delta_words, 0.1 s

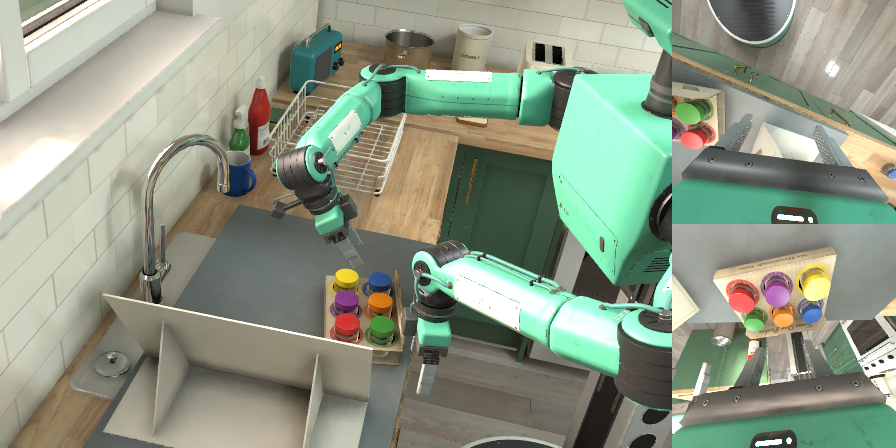R 120 864 1227, 56 83 0, -1 1 100, 57. L 229 907 969, -1 100 0, 2 0 -100, 90. Base. Camera 1071, 5 55 83, 100 -9 0

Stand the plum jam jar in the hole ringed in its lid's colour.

done
